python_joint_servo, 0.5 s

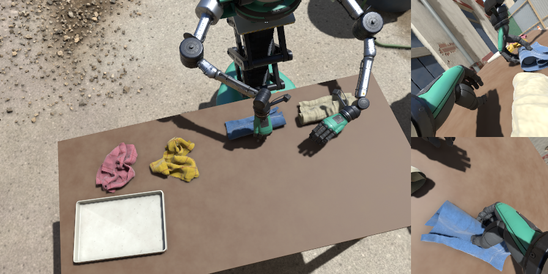R joints 90 41 -94 89 74 -72 49, 538 -154 828, -42 -1 -91, 91 3 -42, 38, tips 15 19 125, 21 72 126, 4 72 126, -13 70 122, -28 70 109. L joints 76 31 -89 56 -5 41 73, 648 38 850, 24 -62 -75, -28 69 -66, 24, tips 15 -27 124, 21 -67 125, 4 -66 126, -13 -67 122, -27 -69 109. Torso joints 226. Base. Camera 1146 -445 2154, -42 3 -91, 21 97 -7
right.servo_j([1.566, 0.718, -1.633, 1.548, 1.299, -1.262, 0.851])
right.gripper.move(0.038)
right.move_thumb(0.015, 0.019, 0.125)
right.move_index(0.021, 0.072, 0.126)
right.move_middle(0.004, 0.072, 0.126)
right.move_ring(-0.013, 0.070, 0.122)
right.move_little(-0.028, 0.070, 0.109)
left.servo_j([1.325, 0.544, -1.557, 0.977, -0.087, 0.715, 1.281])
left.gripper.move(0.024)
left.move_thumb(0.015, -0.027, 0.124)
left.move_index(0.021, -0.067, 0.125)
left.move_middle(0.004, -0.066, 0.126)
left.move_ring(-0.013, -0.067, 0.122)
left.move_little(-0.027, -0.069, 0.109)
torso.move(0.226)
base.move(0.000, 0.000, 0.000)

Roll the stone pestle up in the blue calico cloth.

right.servo_j([1.560, 0.715, -1.635, 1.542, 1.295, -1.256, 0.850])
right.gripper.move(0.022)
right.move_thumb(0.016, 0.030, 0.123)
right.move_index(0.021, 0.061, 0.124)
right.move_middle(0.004, 0.066, 0.125)
right.move_ring(-0.013, 0.061, 0.122)
right.move_little(-0.027, 0.064, 0.109)
left.servo_j([1.325, 0.543, -1.557, 0.975, -0.087, 0.717, 1.282])
left.move_ring(-0.013, -0.066, 0.122)
left.move_little(-0.027, -0.069, 0.110)
